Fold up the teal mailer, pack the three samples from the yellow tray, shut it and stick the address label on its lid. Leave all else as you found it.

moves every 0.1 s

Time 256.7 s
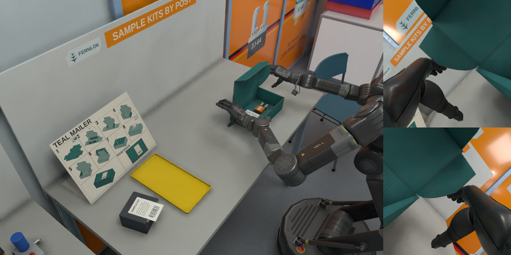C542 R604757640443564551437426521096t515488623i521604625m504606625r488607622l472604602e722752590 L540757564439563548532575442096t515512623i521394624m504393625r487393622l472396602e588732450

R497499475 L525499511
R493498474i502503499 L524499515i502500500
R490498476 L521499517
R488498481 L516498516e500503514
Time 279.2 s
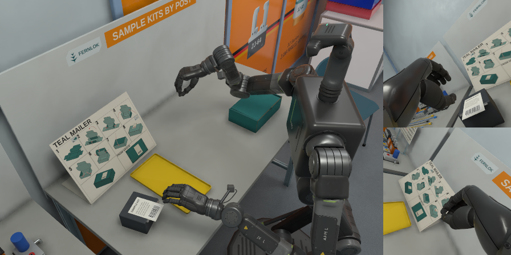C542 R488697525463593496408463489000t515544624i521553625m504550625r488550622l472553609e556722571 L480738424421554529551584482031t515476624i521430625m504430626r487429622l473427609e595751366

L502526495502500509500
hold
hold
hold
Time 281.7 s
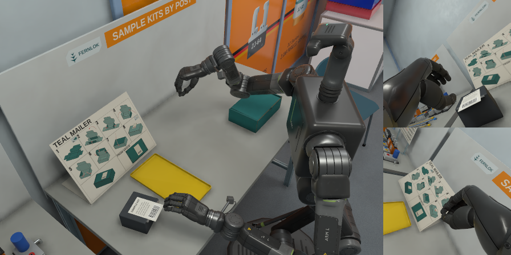C542 R488697525463593496408463489000t515544624i521553625m504550625r488550622l472553609e556722570 L480745423417547530544588483031t515476624i521430625m504430626r487429622l473427609e595746360

Le477467467
Le475466471
Le475467475
Le475469480
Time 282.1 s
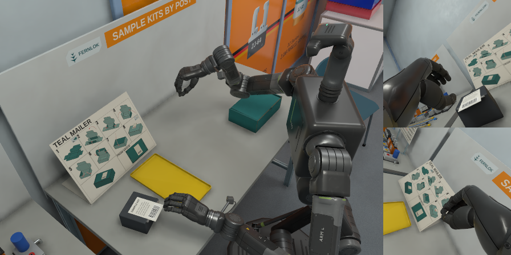C542 R488697525463593496408463489000t515544624i521553625m504550625r488550622l472553609e556722570 L480745423417547530544588484031t515476624i521430625m504430626r487429622l473427609e585733349

Le476469483
Le477471487
Le478473490
Le481477493
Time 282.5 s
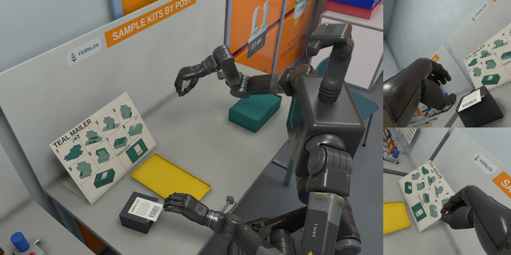C542 R488697525463593496408463489000t515544624i521553625m504550625r488550622l472553609e556722571 L480745422417547530544588484031t515476624i521430625m504430626r487429622l473427609e575721343

Ri500498500
hold
hold
hold
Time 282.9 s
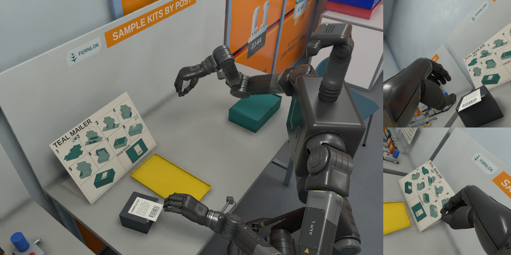C542 R488697525463593496408463489000t515544624i522553626m504550625r488550622l472553609e556722571 L480745422417547530544588484031t515476624i521430625m504430626r487429622l473427609e572718343

L498511502
L494524503
Ri499497499 L493532503501499500500e493518512
L492530503
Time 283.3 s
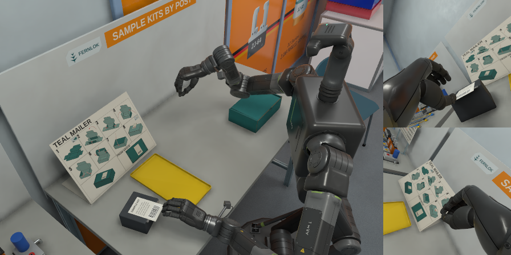C542 R488697525463593496408463489000t515544624i521553626m504550625r488550622l472553609e556722571 L477755423417547530544588485031t515476624i521430625m504430626r487429622l473427609e571723346

L487526505
L482522506
L478513507
L477505507
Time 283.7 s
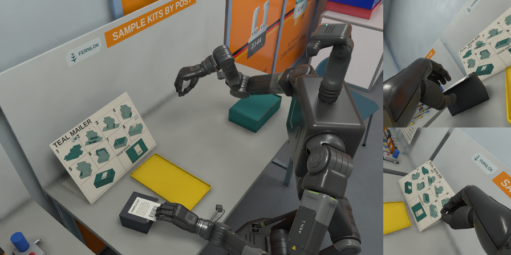C542 R488697525463593496408463489000t515543624i521553626m504550625r488550622l472553609e556722570 L469763426417547530544588485031t515476624i521430625m504430626r487429622l473427609e567729352

L479500507
L483500506
L490499504
hold
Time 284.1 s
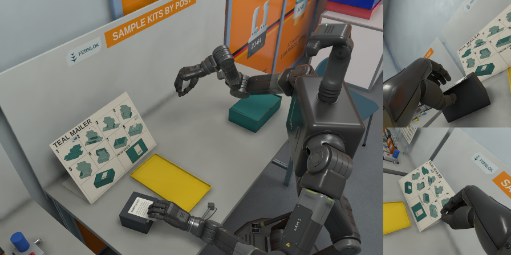C542 R488697525463593496408463489000t515543624i521553626m504550625r488550622l472553609e556722570 L463763429417547530544588485031t515476624i521430625m504430626r487429622l473427609e563732357

hold
Lt500496500i500502500m500503500r500503500l500502500
Lt500494500i500504500m500506500r500506500l500504500
Lt500494500i500504500l500504500
Lt500495500i500505500m500506500r500506500l500505500
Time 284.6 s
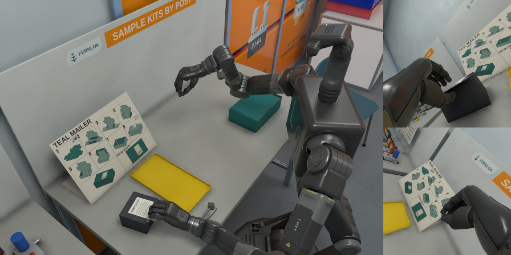C542 R488697525463593496408463489000t515543624i521553626m504550625r488550622l472553609e556722570 L463763428417547530544588485020t515470625i521434625m504436626r487435622l473431609e562732357

Lt500496500i500505500m500506500r500506500l500505500
Lt500496500i500505500m500506500r500506500l500505500
Lt500496500i500505500m500506500r500506500l500505500
Lt500495500i500505500m500506500r500506500l500506500
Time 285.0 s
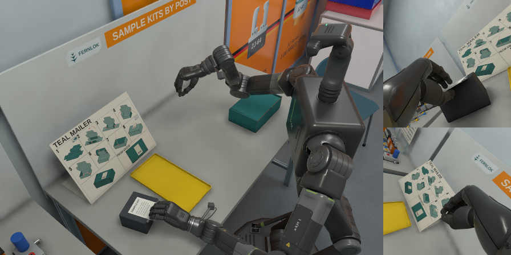C542 R488697525463593496408463489000t515543624i521553626m504550625r488550622l472553609e556722570 L463763428417547530544588485009t515466625i521440625m504443626r487442622l473437609e563732357

Lt500495500i500505500m500506500r500506500l500505500
Lt500495500i500505500m500506500r500506500l500506500
Lt500495500i500505500m500501499l500506500
Lt500500499i500505500l500506500
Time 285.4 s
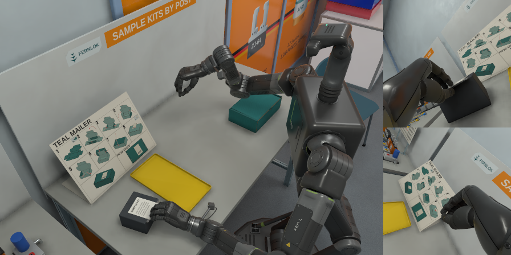C542 R488697525463593496408463489000t515543624i521553626m504550625r488550622l472553609e556722570 L464763428417547530544588485001t515462625i521445626m504446626r487448622l473444610e563732357

Lt500496498i500501499m500504498l500507500
Lt500492497i500503498m500506498r501503499
Lt501486495i500505497m501507498
Lt501485495i500506498r501503498
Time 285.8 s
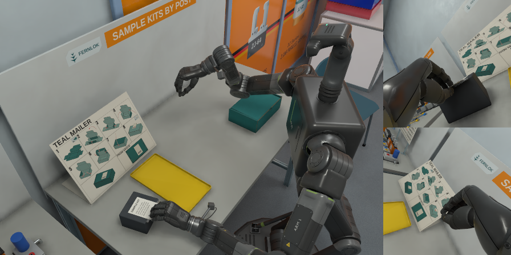C542 R488697525463593496408463489000t515543624i521553626m504550625r488550622l472553609e556722570 L463763428417547530544589485000t515460624i521447625m504447626r488448622l473450610e562732357

Lm501507497r500504498
Lt501487496
Lr500503498
Lr501504498
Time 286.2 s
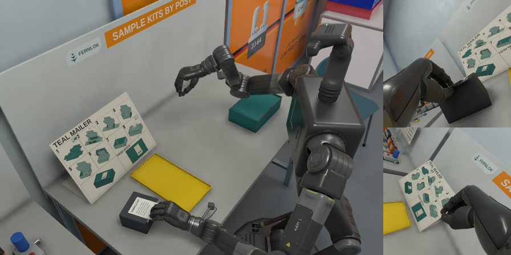C542 R488697525463593496408463489000t515543624i521553626m504550625r488550622l472553609e556722570 L463763428417546530544589485000t515459624i521447625m504447626r487448622l473450610e562732357

hold
hold
L501499500
L502497500
L503494500
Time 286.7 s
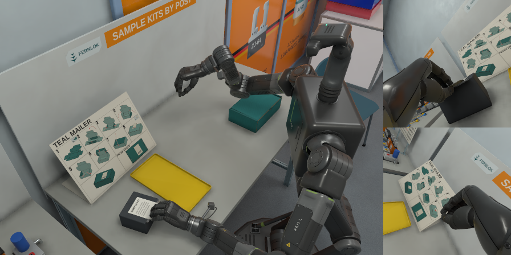C542 R488697525463593496408463489000t515543624i521553626m504550625r488550622l472553609e556722570 L463762428417547530544588484000t515459624i521447625m504447626r487448622l473450610e563731357

L504492499
L505489499
L506487498i499507497r500501500
L508482498
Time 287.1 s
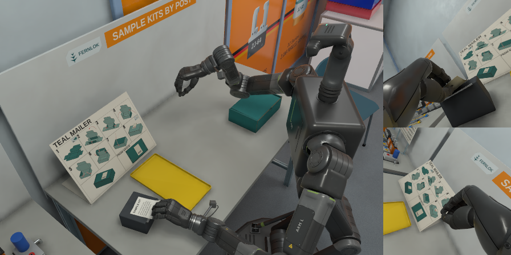C542 R488697525463593496408463489000t515543624i521553626m504550625r488550622l472553609e556722570 L465758428417547530544588485000t516458624i521447625m504448626r488451621l473450610e564730355

L511477497
Ri500498499 L516465496e508480482
L519454495e509473478
L521447494e511469477
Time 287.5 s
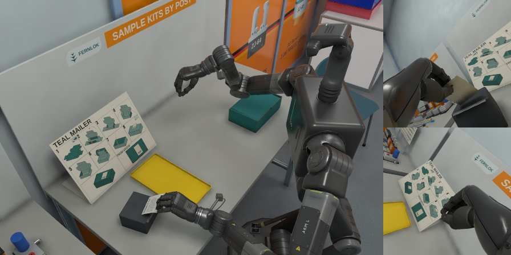C542 R488697525463593496408463489000t515544624i521553626m504550625r488550622l472553609e556722570 L471743425417547530544588485000t516458624i521447625m504448626r487451621l473450610e567722348

L520447495e510469480
L515449501500497499500
L508453508499493497500
L504455513499492496500
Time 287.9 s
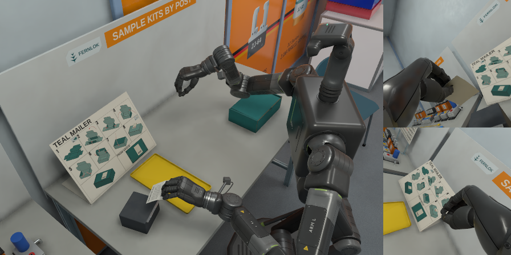C542 R488697525463593496408463489000t515544624i521553626m504550625r488550622l472553609e556722571 L477723426416549524548587487000t516458624i521447625m504448626r487451621l473450610e568713342

L503455513499492496500
L503456513499491496500e474493509
L504456512499491496500
Ri500497499 L504457513499492496500
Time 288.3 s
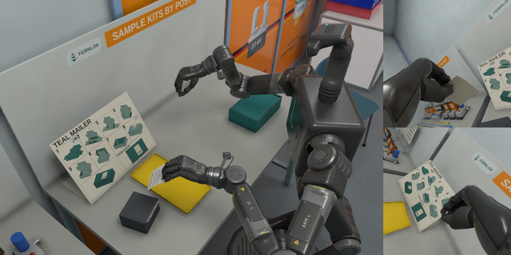C542 R488697525463593496408463489000t515544624i521553626m504550625r488550622l472553609e556722570 L478706430417554514554584492000t516458624i521447625m504448626r487451621l473450610e558710346

L504458512499492496500
L503473508
L502488503500498499500
hold
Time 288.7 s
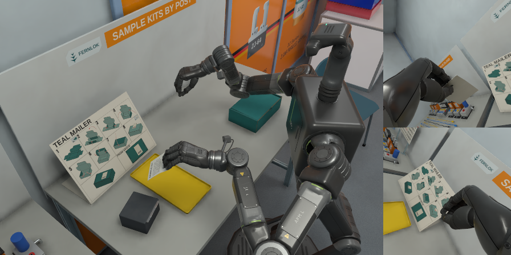C542 R488697525463593496408463489000t515544624i522553626m504550625r488550622l472553609e556722570 L479697433418557508557582494000t516458624i521447625m504448626r487451621l473450610e550709351

Lt502489496m500504498
L501499500500500500500
hold
hold
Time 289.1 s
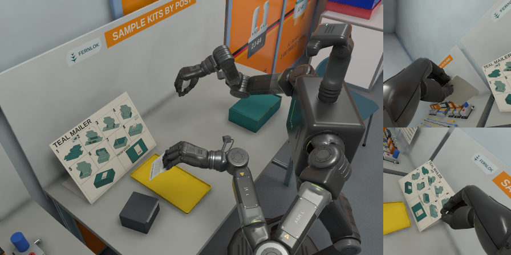C542 R488697525463593496408463489000t515544624i522553626m504550625r488550622l472553609e556722570 L479697433419557508557582494000t516458624i521447625m504448626r487451621l473450610e550709352

L501499500 B498498498
B494493492
B487486483
B479478474
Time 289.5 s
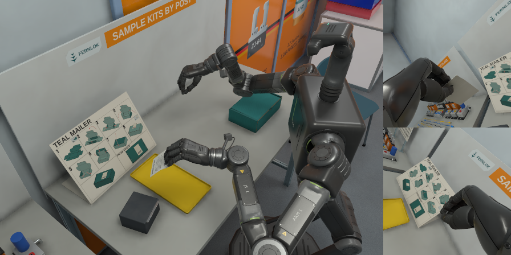C542 R493697531464593498407464492000t515544624i522553626m504550625r488550622l472553609e561722574 L481698439419558511557582493000t516458624i521447625m504448626r487451621l473450610e550709355

B471471465
B465464458
B460459451
B456456447
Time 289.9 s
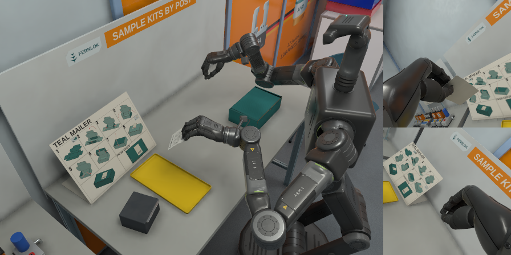C542 R520697560463593502407463504000t515544624i522553626m504550625r488550622l472553609e590722591 L496697470421557521555582485000t516458624i521447625m504448626r487451621l473450610e552709375

B452453443
Rt501504499i499497499 B449451440
B450451440
B450451440
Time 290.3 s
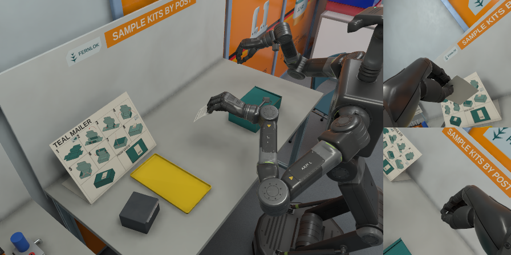C542 R560697590464593508409463520000t515544624i521553626m504550625r488550622l472553609e634722609 L522697506426557535552582476000t516458624i521447625m504448626r487451621l473450610e561709402

Rt500504499 B452453442
B454455445
B459459451
Ri500497499 B464464457
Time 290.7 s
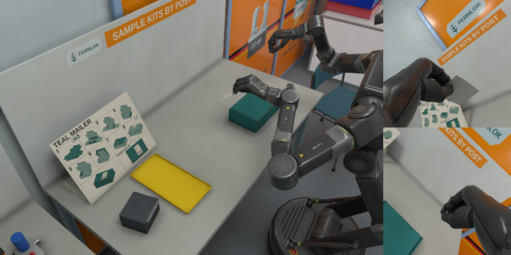C542 R601697612466593513413463534000t515544624i521554626m504550625r488550622l472553609e677722619 L550697535432557545547582468000t516458624i521447625m504448626r487451621l473450610e572709427

B471470464
B477476471
Rt500503499 B485484480
B492492490
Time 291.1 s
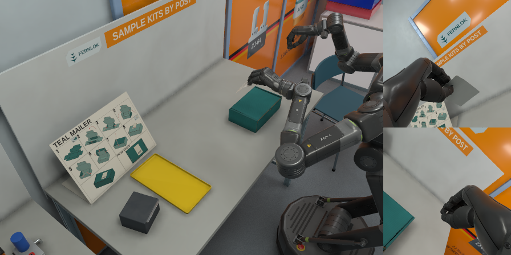C542 R622697620467593516416463540000t515544624i521553626m504550625r488550622l472553609e701722622 L565697546435557550545582465000t516458624i521447625m504448626r487451621l473450610e580709439

hold
hold
hold
hold
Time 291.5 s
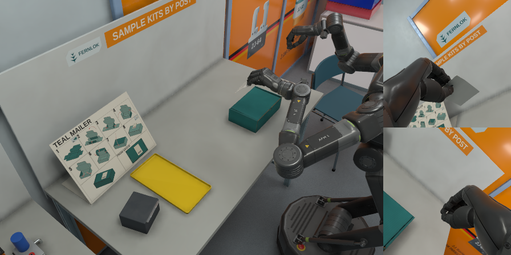C542 R620697620467593516416463540000t515544624i522553626m504550625r488550622l472553609e703722622 L563697546436557551545582465000t516458624i521447625m504448626r487451621l473450610e581709440

hold
hold
hold
hold
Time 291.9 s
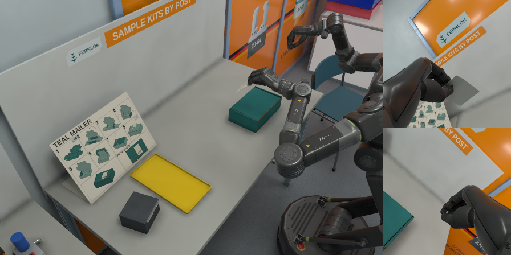C542 R621697620467593516416463540000t515544624i522553626m504550625r488550622l472553609e703722622 L564697546435557551545582465000t516458624i521447625m504448626r487451621l473450610e581709440

R499501500500499500500 L501501502
R493513501500492497500 L507511515501500501500
R486525503500485495500 L514523531501500502500
R482533504500481493500 L518530540501500502500
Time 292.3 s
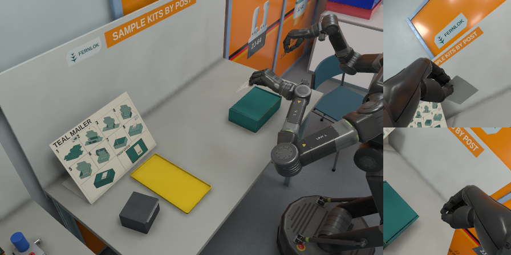C542 R617704620470595512410468528000t515544624i522553626m504550625r488550622l472553609e704723621 L567703554435556551544583466000t516458624i521447625m504448626r487451621l473450610e581714447

R481534505500481493500 L518531542502500503500e505529543
R481533504500481494500 L518530540t501490496i500508497m500503499
R481533502500480494500 L518530539502500503500
R480533501500480493500 L519530539
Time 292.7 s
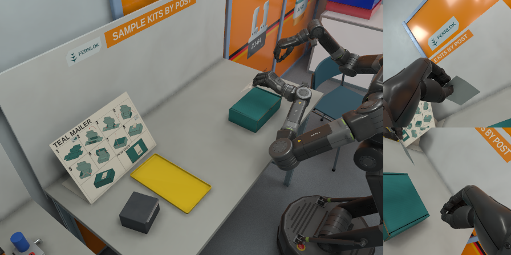C542 R609718622478597504403477502000t515544624i522553626m504550625r488550622l472553609e704725620 L575716571433552552541585468000t516458624i521447625m504448626r487451621l473450610e585726464

R480532502500480493500 L518530539502501502500e514520537
R480533503500480493500 L518530540502501502500e515517537
R481533503500481494500 L517530540502500503500e517516537
R481532502500482494500 L518531539502500503500e520515537
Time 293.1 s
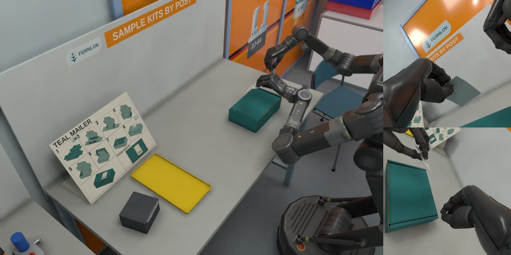C542 R601732624487599498404487475000t515544624i522553626m504550625r488550622l472553609e697724619 L583728587431549554538587470000t516458624i522447625m504448626r487451621l473450610e592734479

R483528501500483495500 L517528536
R490517500500489497500 L511518523501501501500
R497506499
R501498498501500500500
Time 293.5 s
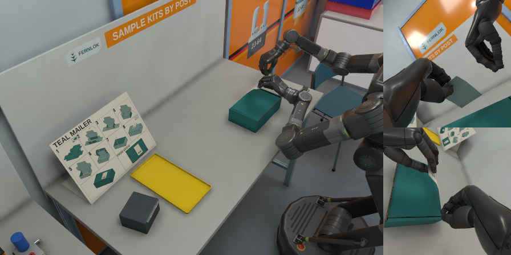C542 R598739625492600496408491463000t515544624i522553626m504550625r488550622l472553609e691722617 L587735596431547555537588471000t516458624i522447625m504448626r487451621l473450610e598738488

L501498497
hold
R500499500
hold
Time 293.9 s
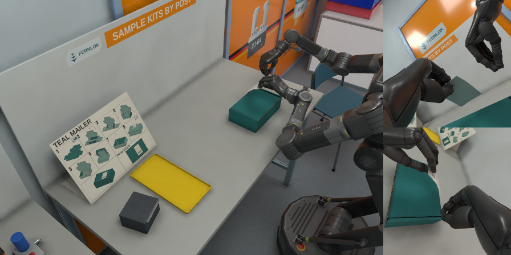C542 R598739625492600497407491463000t515544624i522553626m504550625r488550622l472553609e691722617 L587735595431547555537588471000t516458624i522447625m504448626r487451621l473450610e598738488

R500499499 L499499498
hold
hold
hold
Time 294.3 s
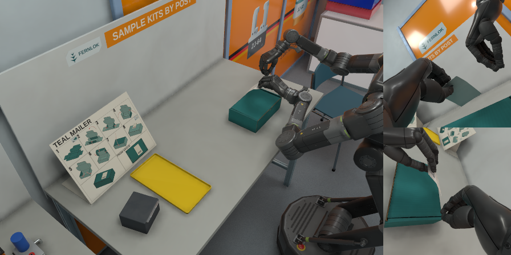C542 R598739625492600497407491463000t515544624i522553626m504550625r488550622l472553609e691722617 L586735595431547555537588471000t516458624i522447625m504448626r487451621l473450610e598737487

L502510500496500503500
L503521500493500505500
L503523500494500504500
L502516499
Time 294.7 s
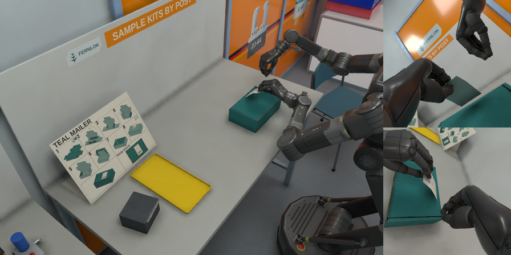C542 R598739625492600497407491463000t515544624i522553626m504550625r488550622l472553609e691722617 L587742595428547552532588465000t516458624i522447625m504448626r487451621l473450610e599739487

L502511498
R498499496 L504509496m501504498e500501499
R488503484 L506510495
R477508470 L508512493
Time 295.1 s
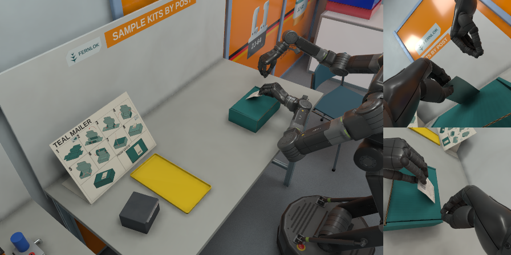C542 R595740621492600496407491463000t515544624i522553626m504550625r488550622l472553609e690722616 L589747594428547552532588465000t516458624i522447625m504448626r487451621l473450610e600740487

R471510461 L509514492
R470510460 L509515492
R470510460 L508514493
R472514463500501500500 L507512495
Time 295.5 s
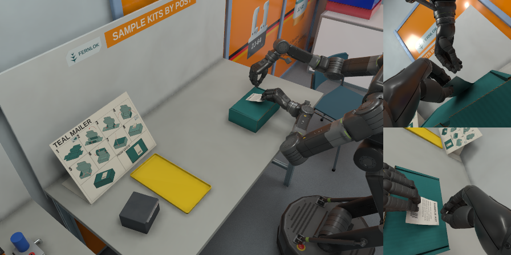C542 R581745606492600496407491463000t515544624i522553626m504550625r488550622l472553609e680724609 L592753591429547552532588465000t516458624i522447625m504448626r487451621l473450610e603743485

R483528476 L504507497
R494543489
R501538499
R502523500i500498499
